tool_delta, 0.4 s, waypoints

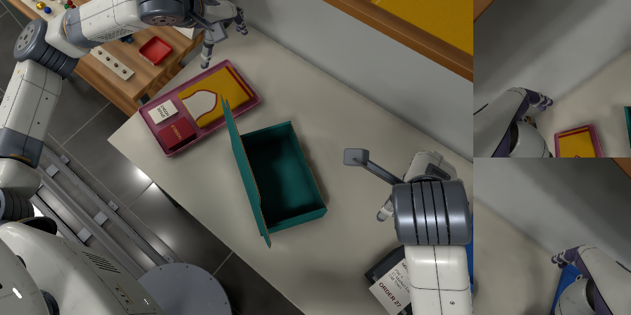R 249 592 185, 0 100 0, 65 0 76, 96, tips 15 -12 123, 23 106 124, 6 106 125, -10 40 66, -22 39 60. L -61 592 509, 0 100 0, -65 0 -76, 96, tips 15 12 123, 23 -106 124, 6 -106 125, -10 -40 66, -22 -39 60. Base. Camera 1760, -5 92 39, 100 6 0

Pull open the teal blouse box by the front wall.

R500499499t500500500i500500500m500500500r500500500l500501501 L500501499t500500500i500500500m500500500r500500500l500499501 B500507514
